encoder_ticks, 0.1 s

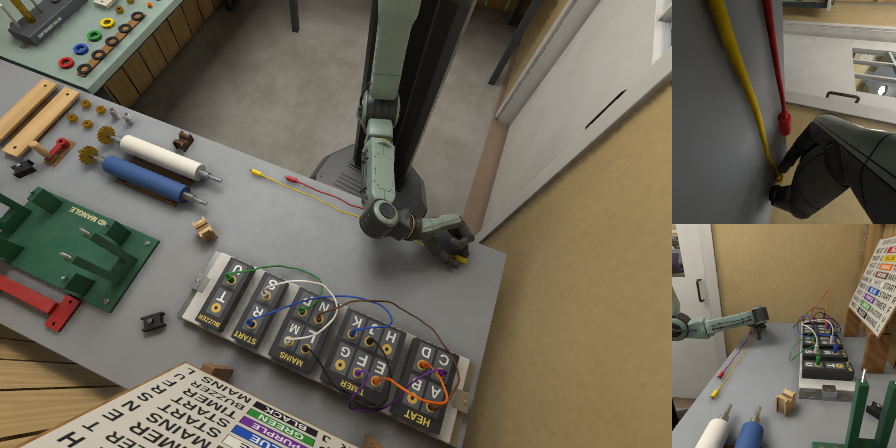R joints -26 5 96 67 -95 -151, 375 395 14, 20 84 -50, -97 23 0, 10, tips 20 35 149, 21 77 151, 8 53 90, -13 48 79. Torso joints 606. Base. Camera 789 249 852, -36 -19 -91, -50 86 2
1750,2101,3142,2813,962,326,10,20,35,149,21,77,151,8,53,90,-13,48,79,606,0,0,2048

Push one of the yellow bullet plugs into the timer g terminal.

1750,2101,3142,2812,962,326,4,20,39,149,22,70,150,8,53,90,-14,48,80,606,0,0,2048
